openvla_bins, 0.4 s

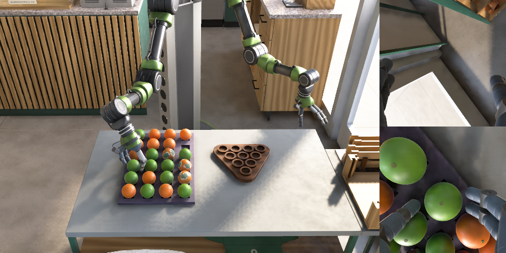R -221 148 1465, 1 81 59, -80 -34 49, 61, tips 0 -40 145, 12 39 146, -12 39 146. L 609 -17 1848, 36 92 12, -50 8 86, 126, tips 0 75 145, 12 -74 147, -12 -74 147. Camera 1781, -1 -81 -59

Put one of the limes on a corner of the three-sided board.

128 128 128 128 128 128 96 128 135 128 128 121 128 128 121 128 128 128 128 128 128 128 255 128 128 128 128 128 128 128 128 128
